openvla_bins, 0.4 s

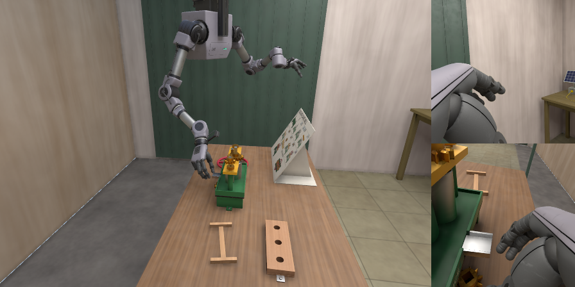R -27 138 1199, 40 90 17, -40 34 -85, 43, tips 15 18 125, 23 76 125, 5 76 125, -11 40 66, -27 38 59. L 605 -507 1800, 76 58 28, -37 75 -55, 96, tips 15 12 123, 26 -105 124, 5 -106 125, -16 -106 122, -40 -102 103. Base. Camera 1429, 0 -93 -36

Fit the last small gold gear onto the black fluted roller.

142 153 119 128 128 128 114 128 128 128 128 128 128 128 128 128 128 128 128 128 128 128 128 128 128 128 128 128 255 128 128 128 128 128 128 128 128 128 128 128 128 128 128 128 128 128 128
